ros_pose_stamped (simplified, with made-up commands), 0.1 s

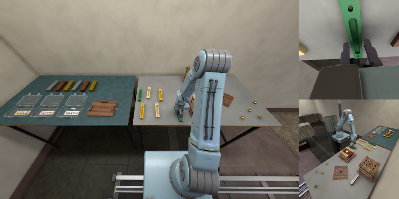R 479 -40 34, -1 0 -100, 13 -99 0, 33. Base. Camera 19 184 713, 66 0 -75, 0 -100 0
pose: {position: {x: 0.4785, y: -0.0399, z: 0.0344}, orientation: {x: -0.998, y: -0.064, z: 0.004, w: 0.002}}
gripper: {position: 0.0330}
base: {forward: 0.0000, left: 0.0000, turn_left: 0.000}

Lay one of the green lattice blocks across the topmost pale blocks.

pose: {position: {x: 0.4805, y: -0.0399, z: 0.0194}, orientation: {x: -0.998, y: -0.064, z: 0.003, w: 0.002}}
base: {forward: 0.0001, left: -0.0002, turn_left: 0.000}
